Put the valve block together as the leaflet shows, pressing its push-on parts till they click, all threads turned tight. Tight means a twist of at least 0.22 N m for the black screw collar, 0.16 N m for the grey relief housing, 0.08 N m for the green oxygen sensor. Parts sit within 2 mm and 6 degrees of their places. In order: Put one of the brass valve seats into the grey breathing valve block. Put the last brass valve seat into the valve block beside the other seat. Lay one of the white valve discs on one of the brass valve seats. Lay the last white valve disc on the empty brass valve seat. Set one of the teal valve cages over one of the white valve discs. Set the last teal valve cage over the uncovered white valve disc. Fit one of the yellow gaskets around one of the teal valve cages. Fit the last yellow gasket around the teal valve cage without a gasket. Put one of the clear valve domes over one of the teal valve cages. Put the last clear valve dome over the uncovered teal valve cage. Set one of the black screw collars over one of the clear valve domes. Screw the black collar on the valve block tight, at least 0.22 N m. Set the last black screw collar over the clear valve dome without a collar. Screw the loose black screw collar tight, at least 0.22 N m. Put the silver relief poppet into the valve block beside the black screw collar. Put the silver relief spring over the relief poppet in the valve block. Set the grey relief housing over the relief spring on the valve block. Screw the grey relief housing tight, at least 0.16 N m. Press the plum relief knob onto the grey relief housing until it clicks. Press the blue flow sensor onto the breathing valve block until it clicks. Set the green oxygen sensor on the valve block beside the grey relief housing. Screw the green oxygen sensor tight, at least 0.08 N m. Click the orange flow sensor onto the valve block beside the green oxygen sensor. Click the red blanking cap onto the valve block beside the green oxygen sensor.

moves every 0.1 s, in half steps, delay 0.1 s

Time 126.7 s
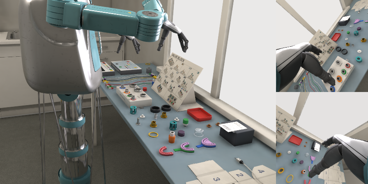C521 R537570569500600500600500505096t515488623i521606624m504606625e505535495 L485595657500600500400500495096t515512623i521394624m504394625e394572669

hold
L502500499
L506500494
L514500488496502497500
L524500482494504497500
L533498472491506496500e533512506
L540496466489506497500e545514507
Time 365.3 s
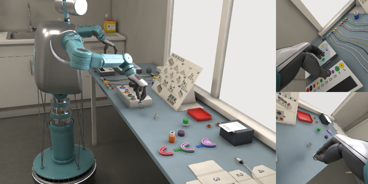C521 R505648615500600500584500446002t514536624i524551626m506556625e436586576 L446638809500600500407500464054t515488624i524419625m506419625e357602832

R512496608500476500500
R512496608501476502500
R512496608503476501500e572488547
R513498605502478499500e572486554
R511500597500480500500e566490557
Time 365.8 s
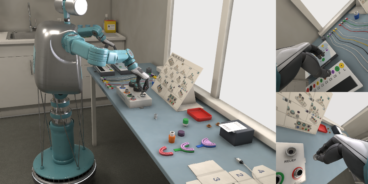C521 R508647643500600500594500465002t514536624i524551626m506556625e455584588 L446638809500600500407500464054t515488624i524419625m506419625e357602832

R508506585500480500500e553494550
R507514558500484500500
R504518532502490499500
R500514512
R499506503
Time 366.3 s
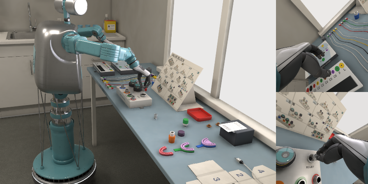C521 R510650659500600500598500478002t514536624i524551626m506556625e464584596 L446638809500600500407500464054t515488624i524419625m506419625e357602832

R500502500500498500500
hold
hold
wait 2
R500502500
R500506500
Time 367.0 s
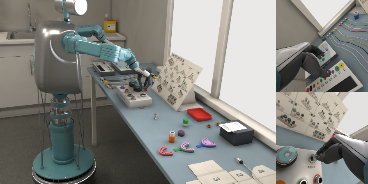C521 R510651659500600500598500479002t514536624i524551626m506556625e464584596 L446638809500600500407500464054t515488624i524419625m506419625e357602832

R501514502
R501522502
R500526500
R500524500
R500518500
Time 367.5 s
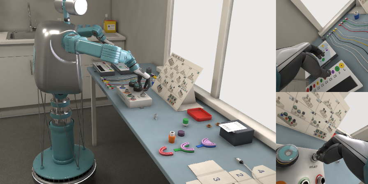C521 R510656659500600500598500479002t515536624i524551626m506556625e464586597 L446638809500600500407500464054t515488624i524419625m506419625e357602832

R500512500
R500506500
hold
hold
Rt502505499i500501500
R500498500t501502500m500499500
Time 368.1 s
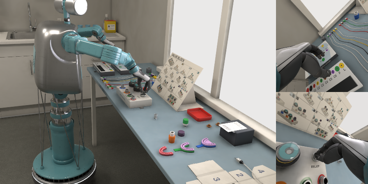C521 R510658659500600500598500479002t515536624i524551626m506556625e465586598 L446638809500600500407500464054t515488624i524419625m506419625e357602832

R500496500t500499500m500501500
R500494500t500499500i500502501m500502500
R500486500t500499500i500503501m500503500
R500476500t500498500i500505501m500503500
R502462495t500495500i501509501m500506500
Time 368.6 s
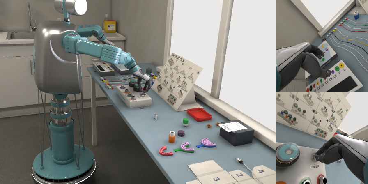C521 R510656659500600500598500479006t514534625i523552626m506558625e464586597 L446638809500600500407500464054t515488624i524419625m506419625e357602832

R505454484t501490500i500516501m500510500
R515462453t501490500i501518500m500510500
R524480425t501494499i500510498m500506500
R531500404i500506498
R533514399
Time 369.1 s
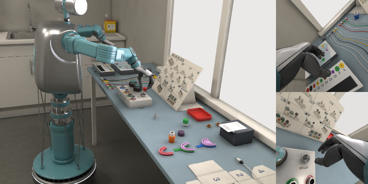C521 R514647648500600500598500479029t515524624i523567626m506569625e454584588 L446638809500600500407500464054t515488624i524419625m506419625e357602832

R533520399
R533520399
R533522399
R532522402i501500500
R530522410
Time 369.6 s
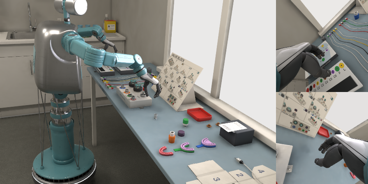C521 R522653621500600500598500479030t515524624i523569625m506569625e443586580 L446638809500600500407500464054t515488624i524419625m506419625e357602832

R525524422
R516526447
R508528470
R503518489
hold
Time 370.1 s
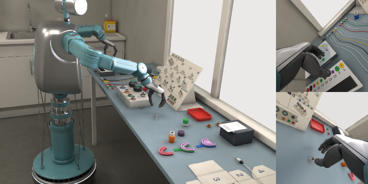C521 R527659607500600500598500479030t515524624i524569625m506569625e442587579 L446638809500600500407500464054t515488624i524419625m506419625e357602832

hold
hold
hold
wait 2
R501522502
R501544502
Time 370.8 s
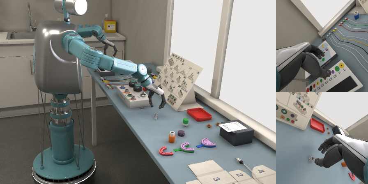C521 R527661607500600500598500479030t515524624i524569625m506569625e442587580 L446638809500600500407500464054t515488624i524419625m506419625e357602832

R500554500
R499550498
R500540500
R500526500
R500514500
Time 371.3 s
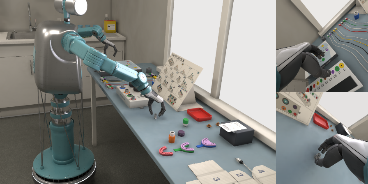C521 R527672607500600500598500479030t515524624i524569625m506569625e446589582 L446638809500600500407500464054t515488624i524419625m506419625e357602832

hold
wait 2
Rt500504501i500495500m500495500
hold
Rt500504500i500494500m500495500
Rt500506500i500494500m500495500
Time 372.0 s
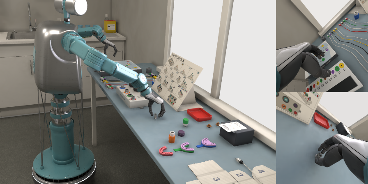C521 R527673607500600500598500479023t515527625i524565626m506565625e446589582 L446638809500600500407500464054t515488624i524419625m506419625e357602832

Ri500494500m500495500
Rt500504500i500494500m500495500
Rt500505500i500494500m500495500
Rt500505500i499494500m500495500
Rt500502499i499498499m500499499
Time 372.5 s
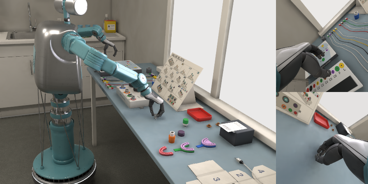C521 R527673607500600500598500479011t516532625i525557626m506559626e446589582 L446638809500600500407500464054t515488624i524419625m506419625e357602832

Rt500506498i499498498m500498498
Rt500508497i499497498m500497498
hold
Ri499496499
hold
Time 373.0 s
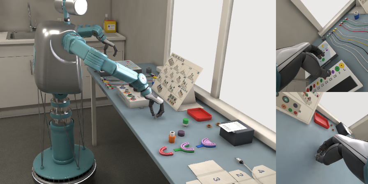C521 R527673607500600500598500479010t515533624i524557625m506559625e446589582 L446638809500600500407500464054t515488624i524419625m506419625e357602832

hold
R500486500
R500472500
R500450500
R498434505
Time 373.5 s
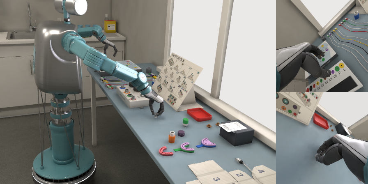C521 R527669607500600500598500479010t515533624i524557625m506559625e444588581 L446638809500600500407500464054t515488624i524419625m506419625e357602832

R493420525
R484418550498500501500
R475436578
R469458596
R467474605
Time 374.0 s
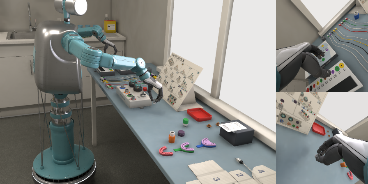C521 R523651619500600499598500479010t515533624i524557625m506559625e444586580 L446638809500600500407500464054t515488624i524419625m506419625e357602832

R467482608
R463486610e551496533
R465484609e558492543
R467486601e559492547
R470494590e555494549
